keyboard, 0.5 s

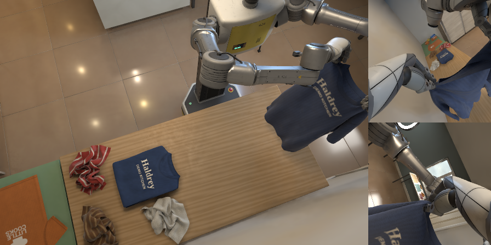R 608 921 591, 57 82 -7, 57 -33 75, 0, tips 17 41 135, 24 55 136, 7 53 136, -11 51 132. L 679 921 397, -9 100 -3, 94 9 33, 0, tips 17 -41 135, 26 -54 136, 7 -54 136, -11 -51 132. Base. Camera 2459, 0 94 33, 100 0 0

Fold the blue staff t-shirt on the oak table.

R> d51 f12 w14 L> d50 f12 w13
